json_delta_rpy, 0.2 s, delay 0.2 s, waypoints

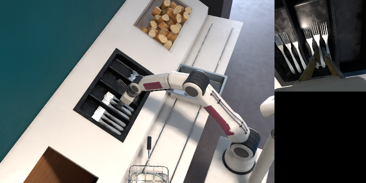R 732 -56 159, 49 0 -87, 0 -100 0, 13. Camera 89 902 1643, 31 -56 -77, -91 -41 -6

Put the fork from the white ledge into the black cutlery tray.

{"arm": {"position": {"x": 0.6, "y": 0.0, "z": -0.3}, "rotation": {"roll": 0.0, "pitch": 0.7, "yaw": -0.1}, "grip": 0.15}}
